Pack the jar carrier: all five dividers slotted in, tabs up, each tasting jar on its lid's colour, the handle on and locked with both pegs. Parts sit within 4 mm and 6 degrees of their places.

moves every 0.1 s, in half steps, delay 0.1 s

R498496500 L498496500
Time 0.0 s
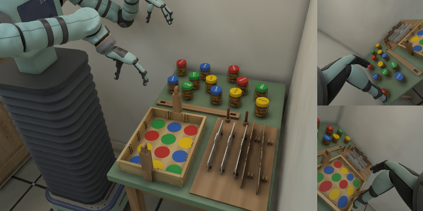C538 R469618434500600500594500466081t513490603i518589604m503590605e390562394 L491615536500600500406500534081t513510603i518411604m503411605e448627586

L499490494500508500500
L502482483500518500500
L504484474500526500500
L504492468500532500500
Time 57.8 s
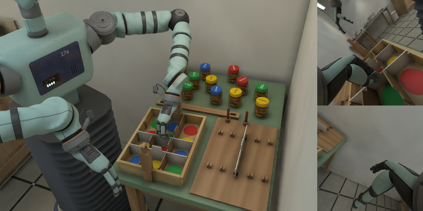C538 R454645360500600500575501434081t513490603i518589604m503590605e368587348 L489681436492599488532514594002t513469604i518455606m503454605e510613529

Lt500505500i500493500
Lt500502500
L500494500
L508472499500494502500
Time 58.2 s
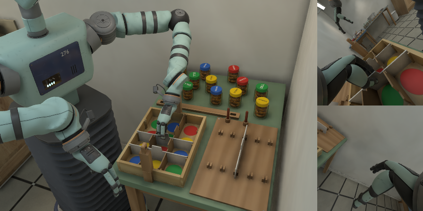C538 R454645360500600501575501434081t513490603i518589604m503590605e368587348 L489681436492599488532514594014t512474605i518448606m503448605e510613529

L518452497499488504500
L533458492497478505500
L547476489497468507500t500501500
L555486488496464509500
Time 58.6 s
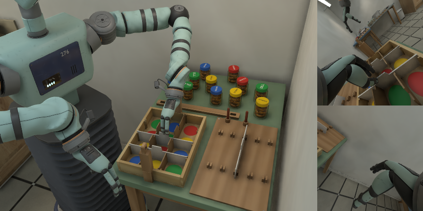C538 R454645360500600500575501434081t513490603i518589604m503590605e368587348 L494674435490599487522515596014t513473605i518447606m503447605e510609531

L557490488496462509500
L557490488496462509500
L557490488495464507500
L555492488495464507500
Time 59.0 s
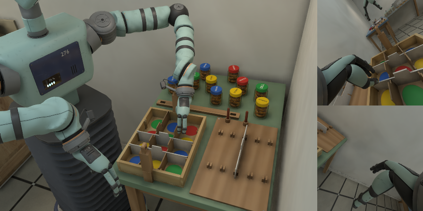C538 R454645360500600501575501434081t513490603i518589604m503590605e368587348 L506672432488597481493518598014t513474604i518447606m503447605e510608532

L554494486496462509500
L556494486498462509500
L555494488497464507500
L555494488495462507500
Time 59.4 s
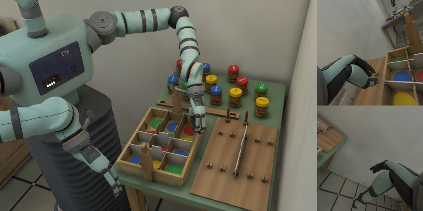C538 R454645360500600500575501434081t513490603i518589604m503590605e368587348 L519671428487596475465519592014t513474605i518447606m503447605e510611530

L555494488495462507500
L554494486495464507500
L555494488496462509500
L555494488498462509500
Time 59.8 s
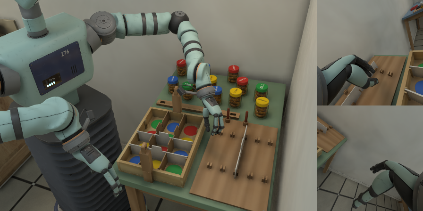C538 R454645360500600500575501434081t513490603i518589604m503590605e368587348 L532671425489594468439519577014t513474605i518447606m503447605e510615528

L554494486497464507500
L554494486495464507500
L552494486495462507500
L552494486497462507500
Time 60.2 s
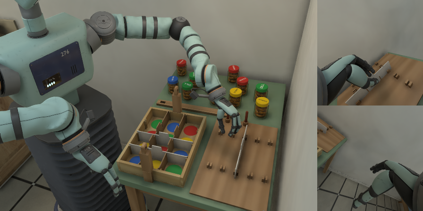C538 R454645360500600500575501434081t513490603i518589604m503590605e368587348 L545670422492593463419516557014t513474605i518447606m503447605e511620522

L548498487497466507500e504510457
L531510490497478505500
L513518495498490502500
L502512500500496500500
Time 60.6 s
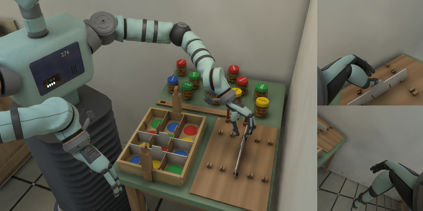C538 R454645360500600501575501434081t513490603i518589604m503590605e368587348 L556671419496591459407512535014t513474605i518447606m503447605e511622515

hold
hold
hold
hold
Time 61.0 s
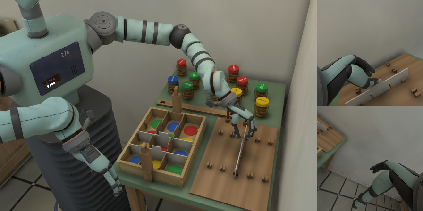C538 R454645360500600500575501434081t513490603i518589604m503590605e367587348 L556673419497591459407512534014t513474605i518447606m503447605e511623514

hold
L498516502
L498534502
L498534502
L496526503t500497500i500504500m500503500
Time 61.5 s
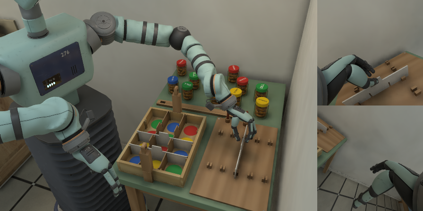C538 R454645360500600501575501434081t513490603i518589604m503590605e367587348 L556677419497591459407512534014t513474605i518447606m503447605e510626514

L496514501t500495500i500507500m500505500
L498506500t500495500m500505500
L498500502t500495500i500507499m500505500
Lt500495500i500506499m500505500
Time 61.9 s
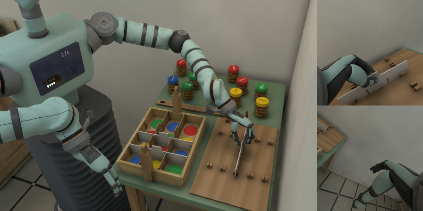C538 R454645360500600500575501434081t513490603i518589604m503590605e367587348 L556682419497591459407512534006t513470605i518453606m503451605e510628513

Lt500495500m500506500
Lt500497499i499503499m500501499
Lt501493497i499505498
Lt501488495i499507497m501501498
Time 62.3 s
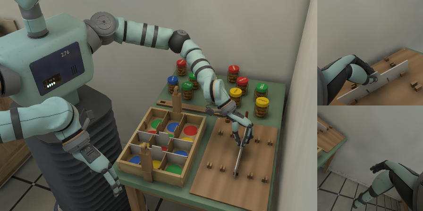C538 R454645360500600500575501434081t513490603i518589604m503590605e367587348 L556682419497591459407512534000t513469605i518456606m503456606e510628513

Lt501489496
Lt501489496i499508497m500504499
L498490500i499509497
L498462500
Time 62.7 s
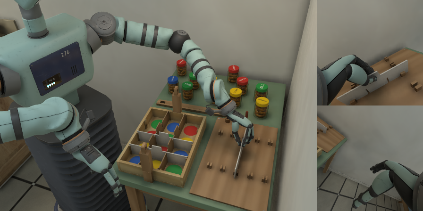C538 R454645360500600501575501434081t513490603i518589604m503590605e368587348 L556682419497591459407512534000t513467604i518456606m504455605e510628513

L496430503
L489412506500506502500
L479406510500514500500e510440523
L467424518502524500500e504448534
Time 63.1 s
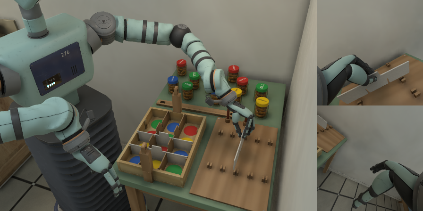C538 R454645360500600501575501434081t513490603i518589604m503590605e367587348 L555669420496591459407512535000t513467604i518457606m503455605e511622516

L456448524502532500500e499462539
L452468527500536500500
L452480527500538500500
L450488528500538500500
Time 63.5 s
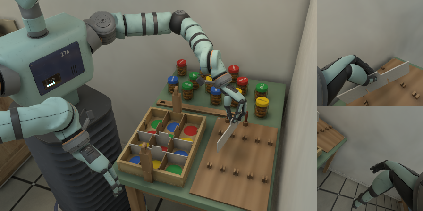C538 R454645360500600501575501434081t513490603i518589604m503590605e368587348 L547657424488592462417512555000t512467604i518457606m503455605e511612525

L450492528500538500500
L450494527500538500500
L448496526500538502500
L450498526500538502500
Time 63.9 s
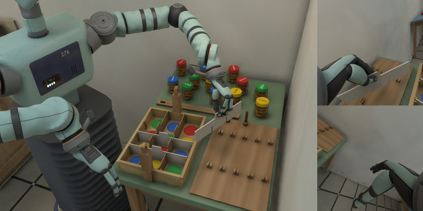C538 R454645360500600501575501434081t513490603i518589604m503590605e368587348 L536655430479592467436513576000t512467604i518457606m503455605e509608533

L450498528500538500500
L450498528500536500500
L450498526500536500500
L448498526502538500500
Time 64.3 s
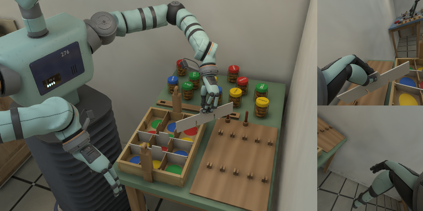C538 R454645360500600501575501434081t513490603i518589604m503590605e368587348 L525655436471592474459512590000t512467604i518457606m503455605e507608539

L448500526502538500500
L450500526500538500500
L450500526500538500500
L448502528500538500500
